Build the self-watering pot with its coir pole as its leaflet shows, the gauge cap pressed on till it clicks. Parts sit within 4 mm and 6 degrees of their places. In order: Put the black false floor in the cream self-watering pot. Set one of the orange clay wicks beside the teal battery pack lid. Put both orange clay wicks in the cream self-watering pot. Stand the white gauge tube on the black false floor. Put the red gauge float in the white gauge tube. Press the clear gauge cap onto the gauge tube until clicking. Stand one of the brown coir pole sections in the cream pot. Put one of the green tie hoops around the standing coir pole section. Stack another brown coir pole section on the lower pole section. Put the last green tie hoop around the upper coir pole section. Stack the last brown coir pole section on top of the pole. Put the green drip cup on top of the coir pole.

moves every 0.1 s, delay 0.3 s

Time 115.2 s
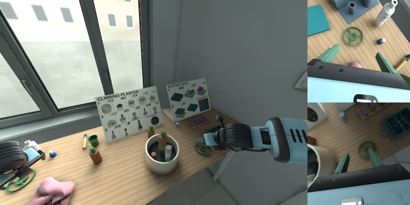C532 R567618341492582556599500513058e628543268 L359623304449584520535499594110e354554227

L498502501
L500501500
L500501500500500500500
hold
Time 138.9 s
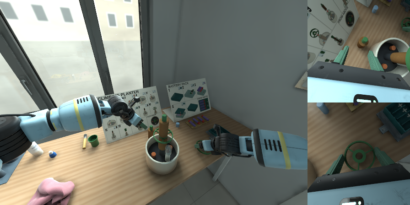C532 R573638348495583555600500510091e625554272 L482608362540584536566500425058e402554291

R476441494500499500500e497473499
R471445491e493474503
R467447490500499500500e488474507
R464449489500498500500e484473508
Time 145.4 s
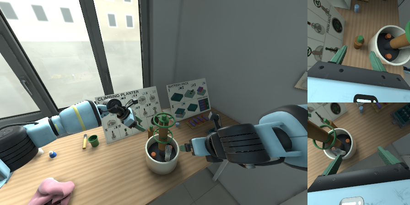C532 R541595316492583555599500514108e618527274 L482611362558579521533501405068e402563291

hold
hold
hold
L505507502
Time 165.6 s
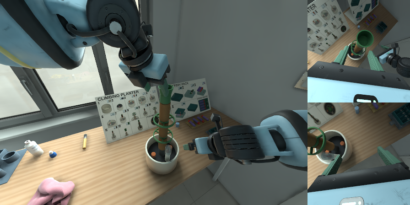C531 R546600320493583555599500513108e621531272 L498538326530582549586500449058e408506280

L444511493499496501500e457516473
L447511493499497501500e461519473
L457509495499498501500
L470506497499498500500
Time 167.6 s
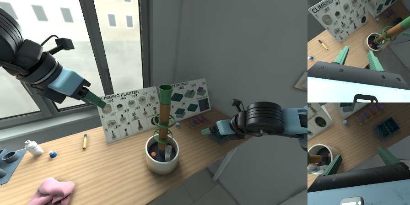C531 R570594335493584554599500513108e633533258 L452545320525583550590499457058e372520259

hold
hold
hold
hold
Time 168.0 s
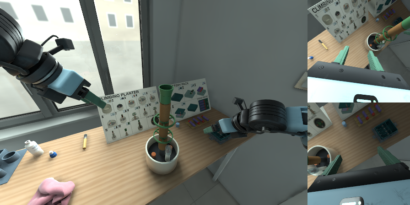C532 R572593336493584554599500513108e634533257 L452545320525583550590499457058e372520259

hold
hold
hold
hold
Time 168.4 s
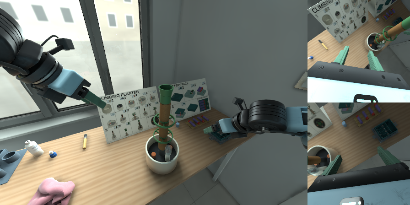C532 R572593336493584555599500513108e634533256 L452545320525583550590499457058e372520259

hold
hold
hold
hold
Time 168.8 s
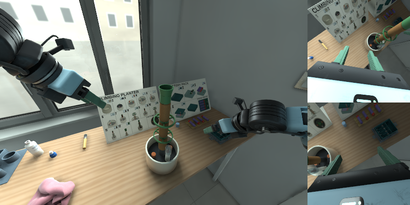C532 R572593336493584555599500513108e634533256 L452545320525583550590499457058e372520259

done
